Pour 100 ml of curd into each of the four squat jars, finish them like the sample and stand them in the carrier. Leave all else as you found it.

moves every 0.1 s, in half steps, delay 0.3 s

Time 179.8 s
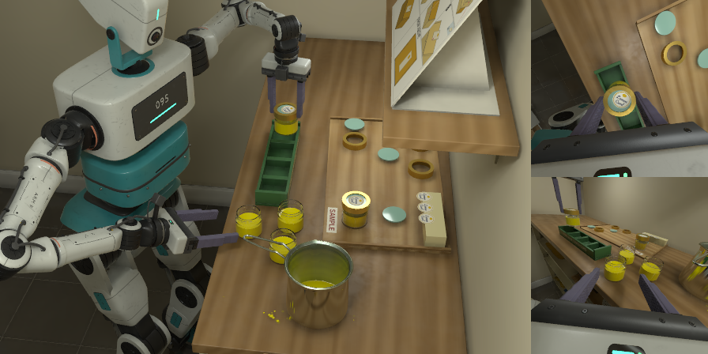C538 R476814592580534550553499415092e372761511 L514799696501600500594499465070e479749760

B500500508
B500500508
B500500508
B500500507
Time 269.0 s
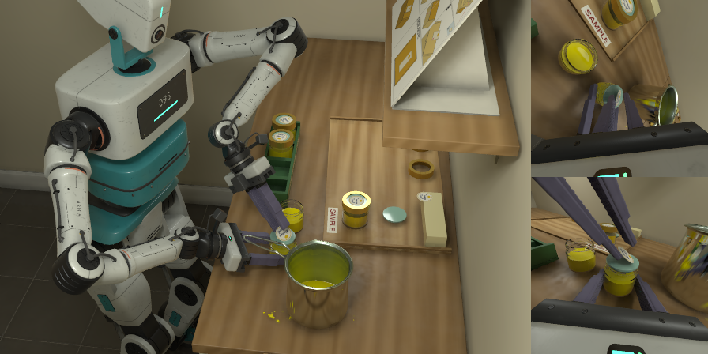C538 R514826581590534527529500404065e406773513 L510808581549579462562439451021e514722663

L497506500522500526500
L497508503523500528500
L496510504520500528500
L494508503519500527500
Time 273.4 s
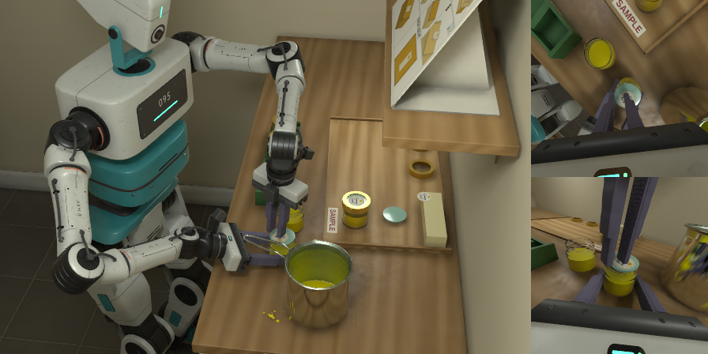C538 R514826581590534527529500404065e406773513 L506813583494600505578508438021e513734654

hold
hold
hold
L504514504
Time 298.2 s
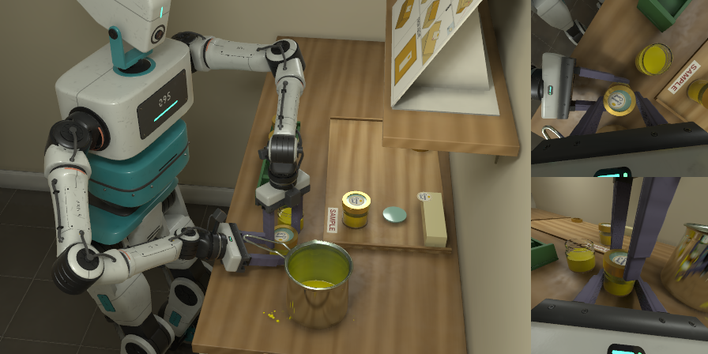C538 R514826581590534527528500404065e405773513 L510816580500600500589500546070e513733654

L499502499500604500500
L499502499500604500500
L499500499500604500500e501508501
L499500499500604500500
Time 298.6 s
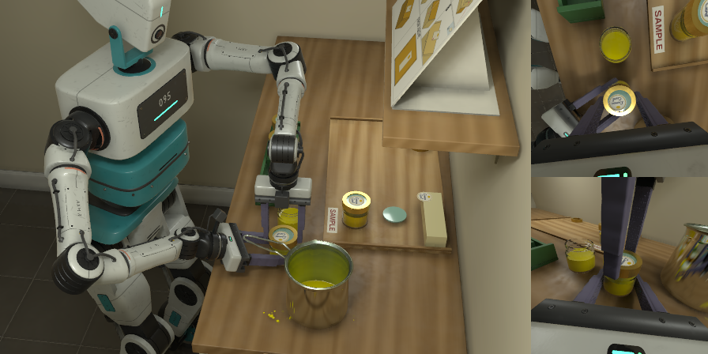C538 R514826581590534527528500404065e405773513 L511816580500600500595500469070e514736654

L499500499500598500500
L499500499500560500500
L499500499500520500500
hold
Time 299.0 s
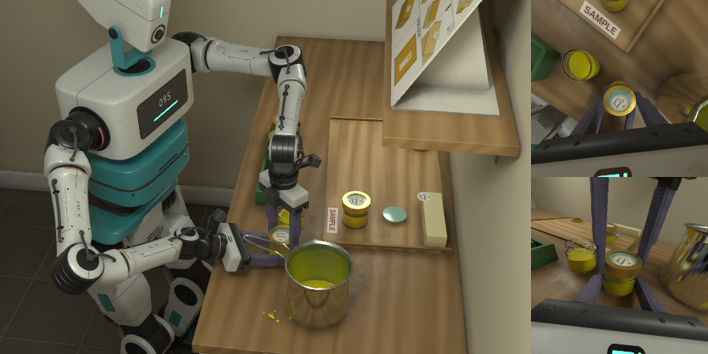C538 R514826581590534527528500404065e405773513 L511816580500600500542500409070e515738655

hold
L500500500500514500500e499496496
L499500499500528500500
L499500499500534500500
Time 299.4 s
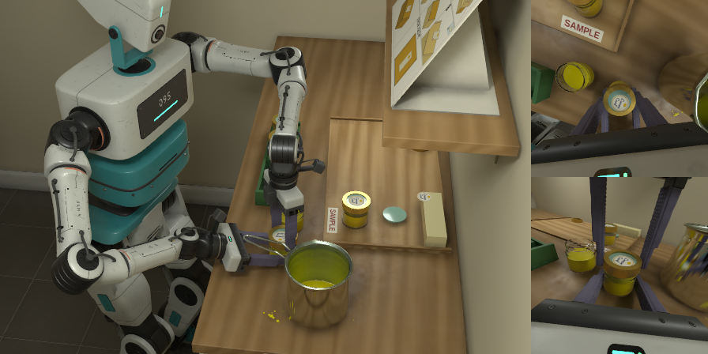C538 R514826581590534527528500404065e405773513 L511816580500600500539500408070e515739655

L500500500500534500500
L500500500500532500500
L500500500500532500500
L500500500500534500500e499496496
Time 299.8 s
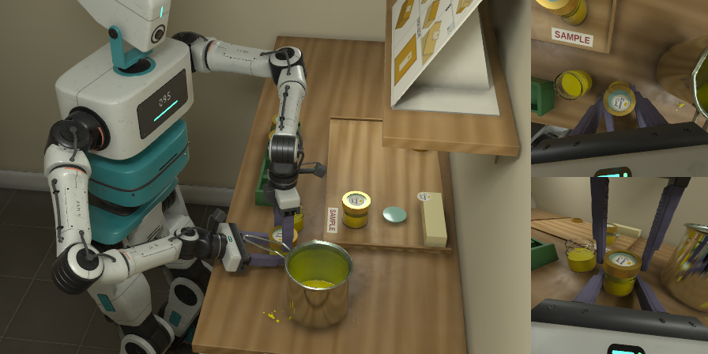C538 R514826581590534527528500404065e405773513 L511816580500600500516500401070e515739655

L500500500500534500500
L500500500500532500500
L500500500500532500500
L500500500500534500500
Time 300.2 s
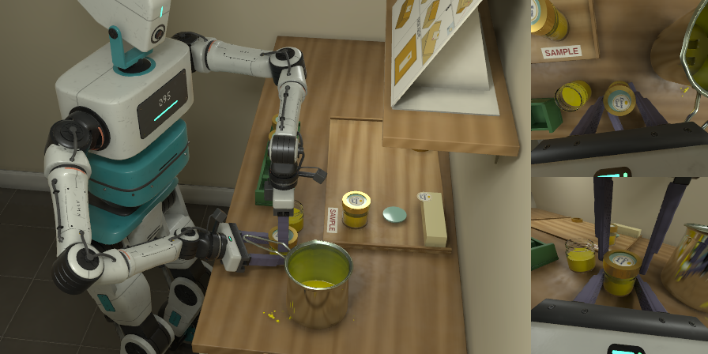C538 R514826581590534527528500404065e405773513 L511816580500600500491500400070e515739655

R500500500500498500500 L500500500500496500500
R500500500500496500500
hold
hold
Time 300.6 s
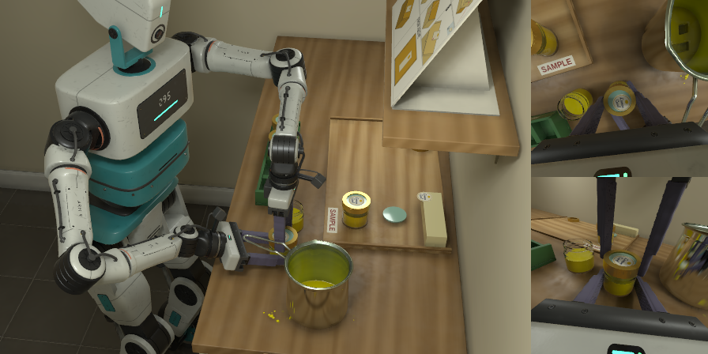C538 R514826581590534525527500404065e406773513 L511816580500600500479500402071e515740655

hold
R501500499
hold
R501500499
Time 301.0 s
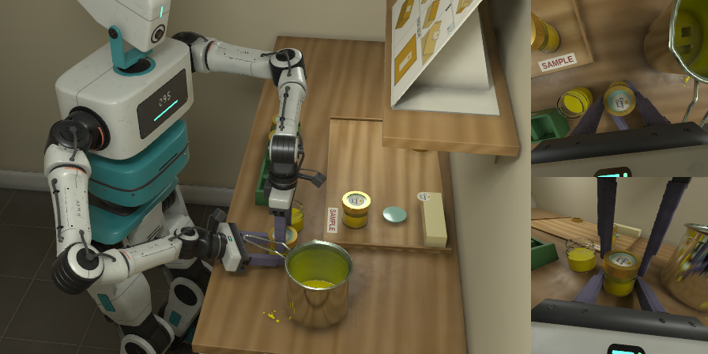C538 R514826581590534527529500404065e405773513 L511816580500600500481500402070e515740655

hold
hold
hold
R501500499500504500523
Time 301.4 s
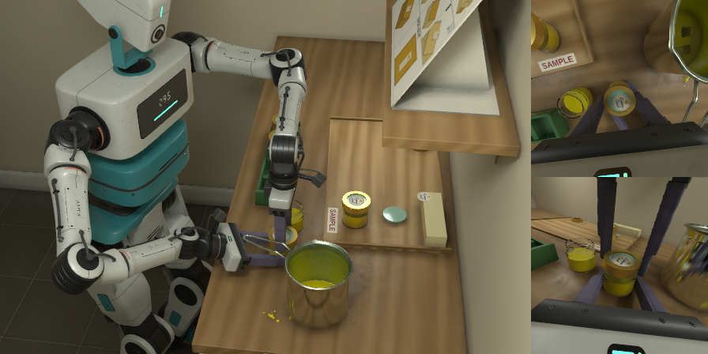C538 R514826581590534527528500404065e405773513 L511816580500600500481500402070e515740655

hold
hold
hold
hold
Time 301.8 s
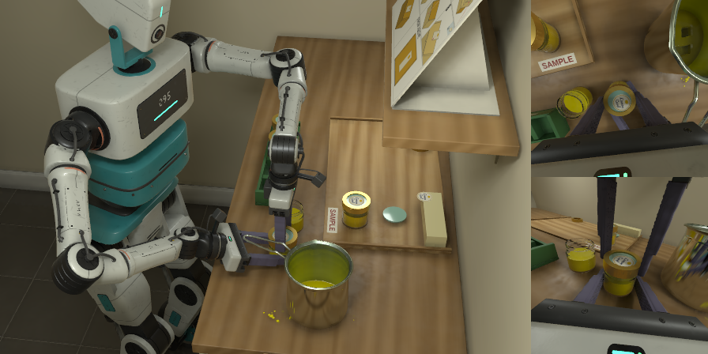C538 R514826581590534526528500404087e405773513 L511816580500600500483500402070e515740655

L500486500
L500468500
L500448503
L499434504e496460504
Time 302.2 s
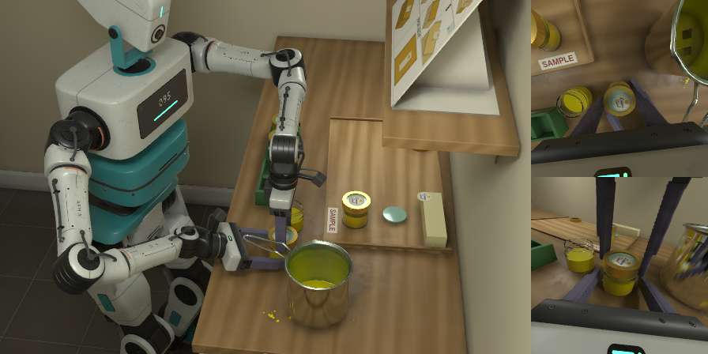C538 R514826581590534525527500404088e406773513 L511815580500600500483500401070e515739655

L499422507500498500500
L499412516500494500500
R484494496 L498426540500488500500
R467486491 L497450567500478500500
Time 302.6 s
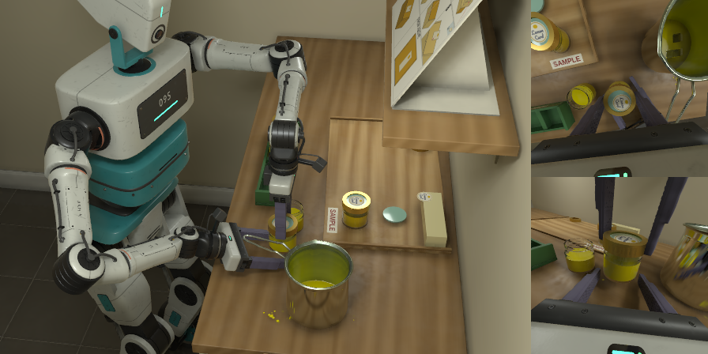C538 R514826581590534525527500404088e406773513 L510799581500600500484500401070e514732656

R453478488 L497478586501472501500e524480582
R446470487500500500504 L496498596501470501500e523488589
R455450489 L495510601501468501500e519494593
R472426498500498500500 L495512601501466501500e513500593
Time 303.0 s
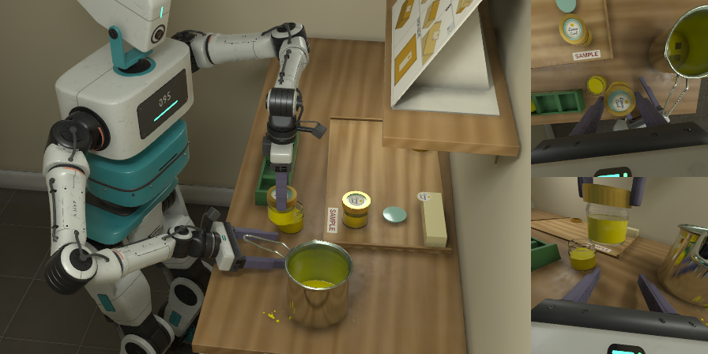C538 R507823579590534525527500404088e399771511 L510790594500600499498499400070e518725669

R489408503499498501500 L495512601501466501500e506500595
R502398507 L495514601501468501500e500504595
R507394513500498503500 L495514601501468501500e495508595
R509394520499494504500 L495516601501468501500e488512594
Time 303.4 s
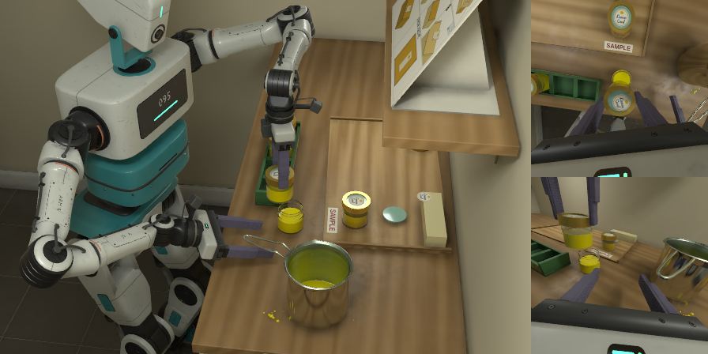C538 R500805578590535526527500404092e392760508 L509793619500600499526499404070e521725691

R515408537497492506500 L495518598503468500500e483516595
R521430553494490509500 L495520598503468500500e476520594
R519488558495490511500 L496520596501468501500e466520598
R514552555496490510500 L496518593501470501500
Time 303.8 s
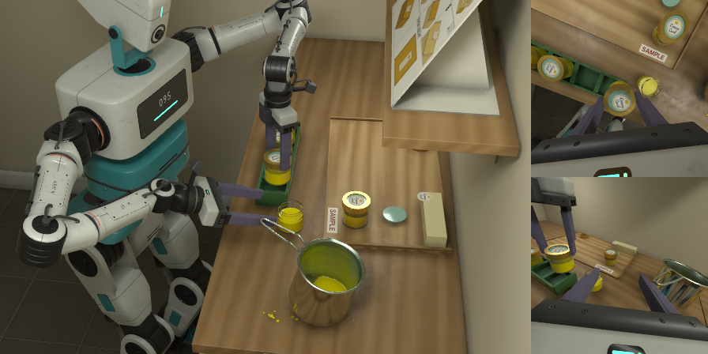C538 R503784584587539530532500405092e396744507 L507797641501600499549499413070e518728713

R507590548497490509500 L496514574501476501500
R502600544499492507500 L497508550501484501500
R501602540499494504500 L499504527503492500500
R501600534499494504500
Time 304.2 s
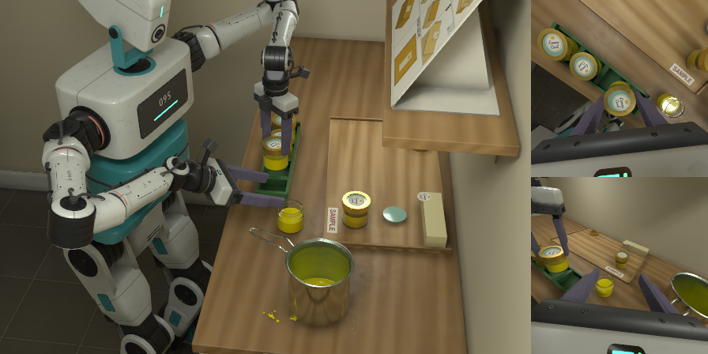C538 R506793595582546534539499408092e412742510 L507800658500600499565499424070e510733733

R500582523499494504500 L500498500500500500500
R500558514
R499530507
R499510501
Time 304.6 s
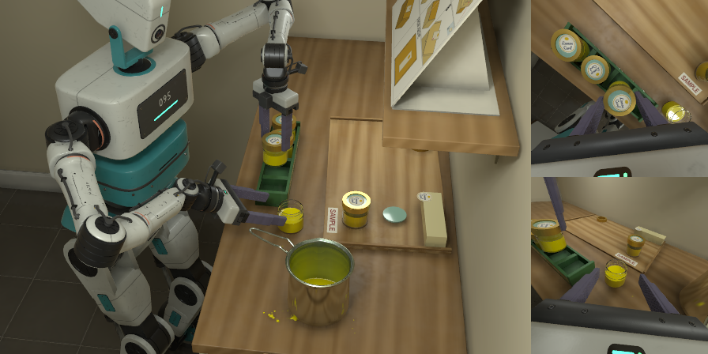C538 R506814602579549537543500410092e420757514 L507801661500600500568500426070e508735736

hold
hold
hold
hold
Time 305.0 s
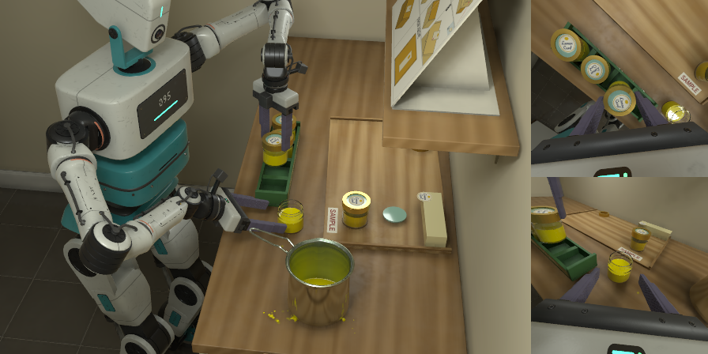C538 R506818603578549538543500410092e421760515 L507801661500600500568500426070e508735736

hold
hold
hold
hold
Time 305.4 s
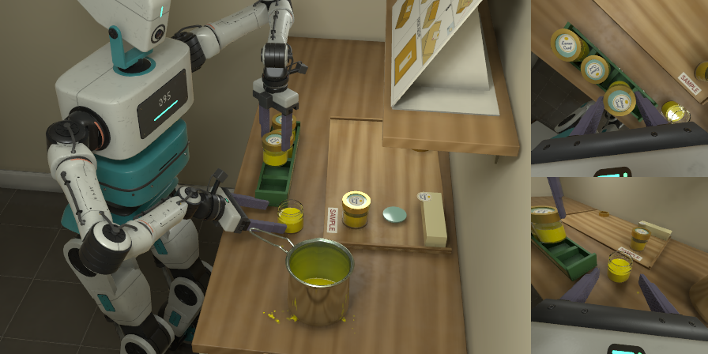C538 R506818603578549537543500410092e421760515 L507801661500600500568500426070e508735736

L504510501
L510520504
L507526504
L503526503
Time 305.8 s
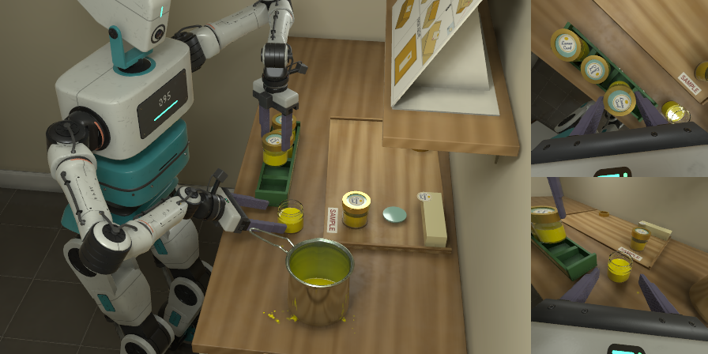C538 R506818603578549537543500410092e421760515 L507802661500600500568500426070e508735736

L500528500
L500530500
L499530501
L500526500
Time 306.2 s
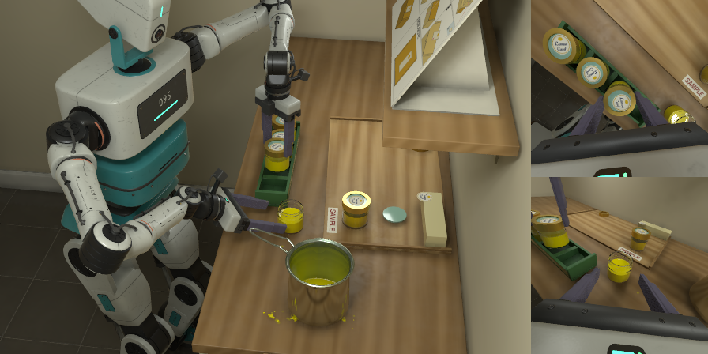C538 R506818603578549537543500410092e421760515 L508808662500600500568500426070e508738737

L500514500
hold
hold
L500502500500500500512
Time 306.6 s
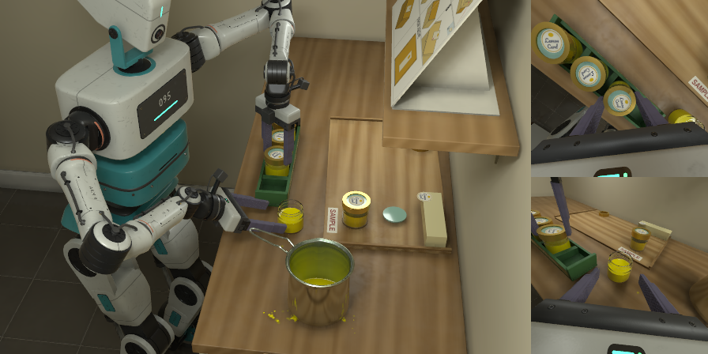C538 R506818603578549537543500410092e421760515 L508814662500600500568500426070e509740737

hold
hold
hold
hold
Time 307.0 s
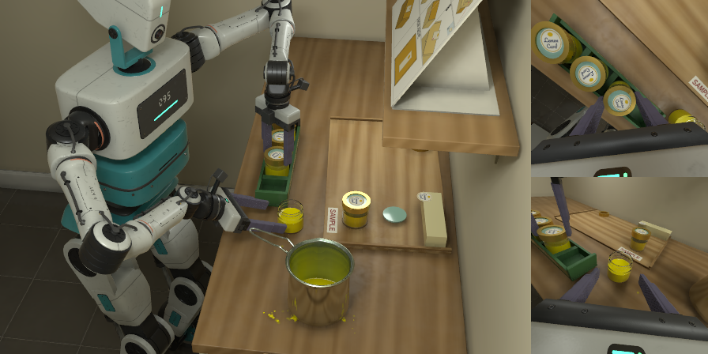C538 R506818603578549537543500410092e421760515 L508814662500600500568500426082e509740737

hold
hold
hold
hold
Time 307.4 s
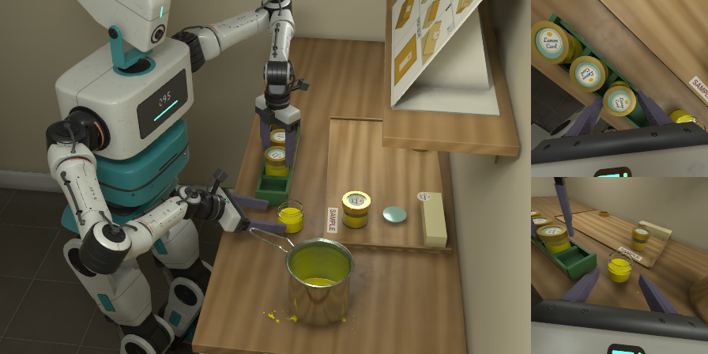C538 R506818603578549537543500410092e421760515 L508814662500600500568500426082e509740737

hold
L500482500
L503464497500498500494
L518458487497490500500
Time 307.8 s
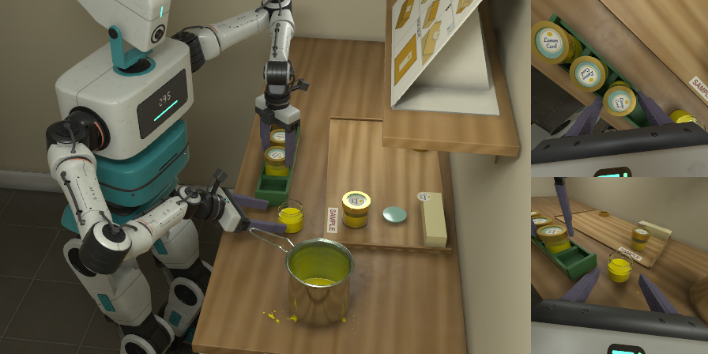C538 R506818603578549537543500410092e421760515 L508814662500600500568500426082e509740737

L536462477493482502500e503484491
L556476465492476503500e510482481
L567490456490470502500
L571496455490468502500
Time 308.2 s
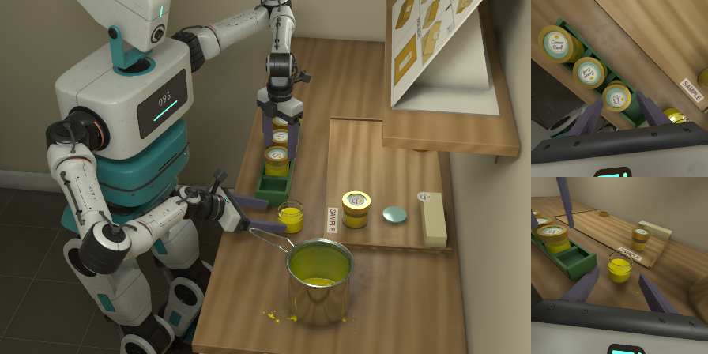C538 R506818603578549537543500410092e421760515 L514805658499600496575498433076e509737736

L571498455489468503500
L571498455487468502500
L574498455489466500500
L574498455489466500500e516496466
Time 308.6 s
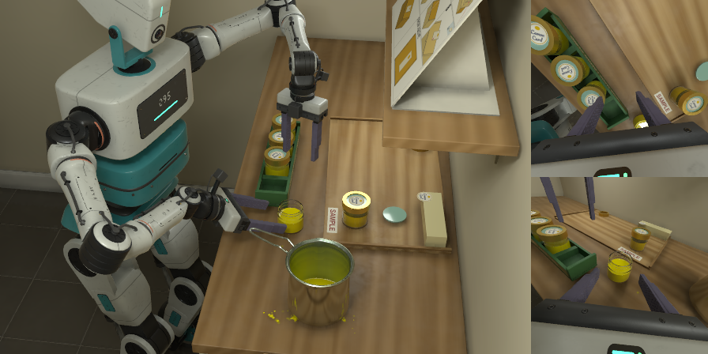C538 R506818603578549537543500410092e421760515 L527804649498599490587496451076e513736730

L573500453489468500500e515496467
L574498455489468500500e516500463
L574498455487468502500e515502464
L573498456487466502500
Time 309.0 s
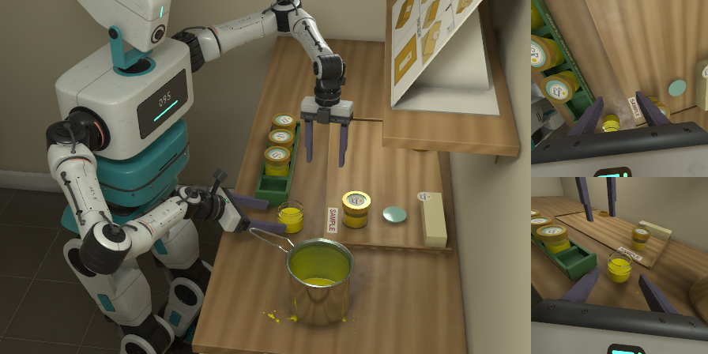C538 R506818603578549537543500410092e421760515 L544804639501598481597495475076e517736722

L573498456489466500500
L574500455489468500500
L574500455489468500500
L574500455489468500500
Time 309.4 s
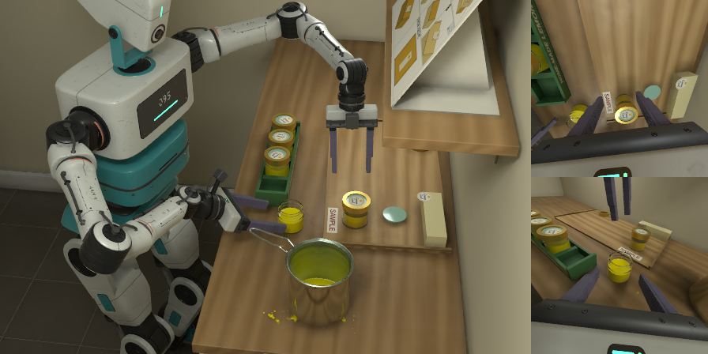C538 R506818603578549537543500410092e421760515 L560804629505596473600495501076e520736713

L573502456490468502500e509504442
L563522461490472502500
L550540471492478500500
L532546484496486499500
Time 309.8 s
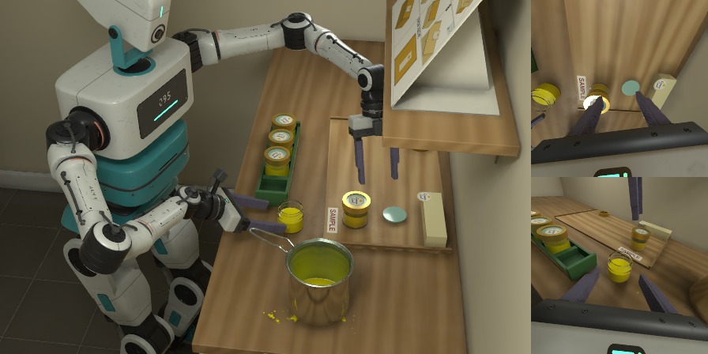C538 R506818603578549537543500410092e421760515 L577804619510594468597499526076e523739700

L517538491497492497500
L507522496499496499500
L501508499
hold
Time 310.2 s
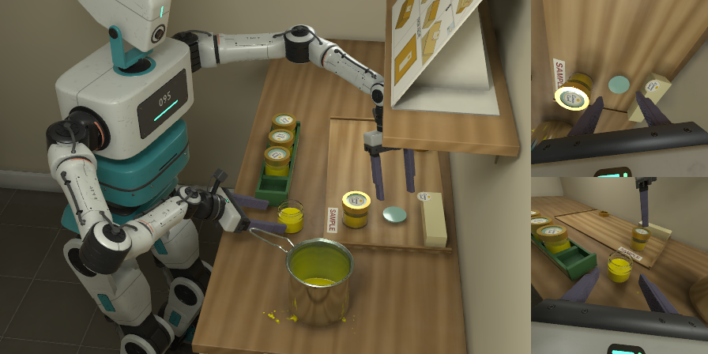C538 R506818603578549537543500410092e421760515 L584813615514593465593500537076e524744693

hold
hold
hold
hold
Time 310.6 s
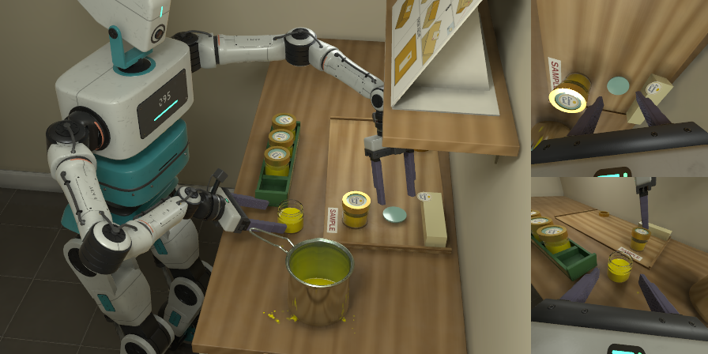C538 R506818603578549537543500410092e421760515 L584814615514593465593500537076e524744693

R510508504499498501500 L501516499
R523518508500496503500 L501532496
R530522512 L501546493
R530522515 L503550494
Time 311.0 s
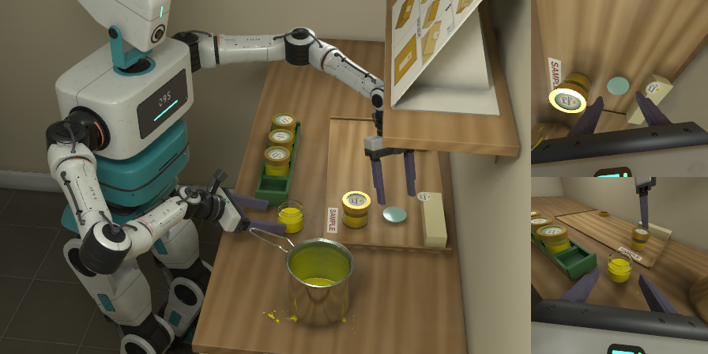C538 R508819604578550538544500410092e422760515 L585816614514593465593500537076e524745692

R531522516 L501542496
R531520516 L501528499500500500475
R529518514 L500514500e499502499
R523514511 Le499494501
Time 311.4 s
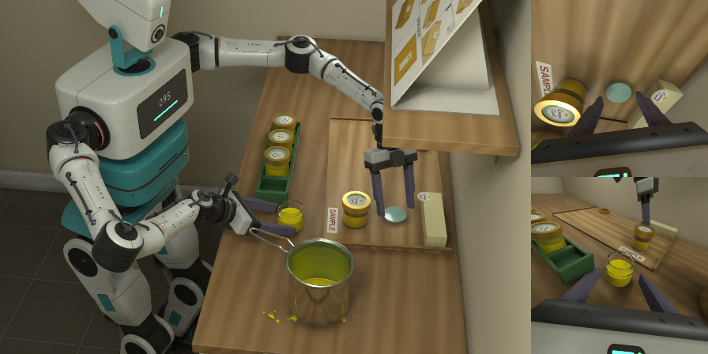C538 R514824607577550539545501411092e428763519 L585825613514593465593500537076e524750690

R513508507
L500500500
hold
R500500500500500500462
